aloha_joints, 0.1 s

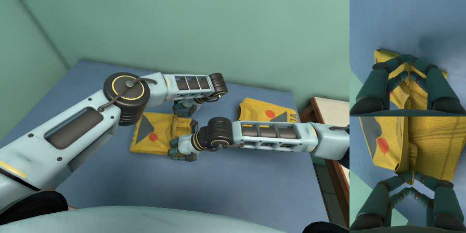R joints 66 40 -98 124 -116 46 -5, 318 31 53, -1 58 -82, 0 -82 -58, 0, tips 18 2 128, 19 17 129, -19 7 128, -19 -2 128. L joints 81 -16 -114 43 -102 97 -26, 515 32 55, 9 57 -81, 6 -82 -57, 0, tips 19 1 131, 19 -7 132, -19 -6 129, -19 10 128. Torso joints 701. Base. Head 6 56. Camera 125 6 588, 55 5 -83, 10 -100 0
[1.420, -0.280, -1.991, 0.750, -1.776, 1.698, -0.462, 0.00, 0.019, 0.001, 0.131, 0.019, -0.007, 0.132, -0.019, -0.006, 0.129, -0.019, 0.010, 0.128, 1.159, 0.706, -1.718, 2.160, -2.017, 0.800, -0.084, 0.00, 0.018, 0.002, 0.128, 0.019, 0.017, 0.129, -0.019, 0.007, 0.128, -0.019, -0.002, 0.128, 0.701, 0.000, 0.000, 0.000, 0.098, 0.978]

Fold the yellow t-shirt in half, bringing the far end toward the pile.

[1.445, -0.198, -1.990, 0.867, -1.775, 1.696, -0.427, 0.00, 0.019, -0.030, 0.107, 0.019, 0.037, 0.092, -0.019, 0.030, 0.099, -0.019, -0.025, 0.101, 1.153, 0.644, -1.708, 2.130, -2.039, 0.816, -0.044, 0.00, 0.018, 0.026, 0.110, 0.019, -0.022, 0.103, -0.019, -0.029, 0.099, -0.019, 0.034, 0.096, 0.701, 0.000, -0.012, 0.000, 0.097, 0.978]
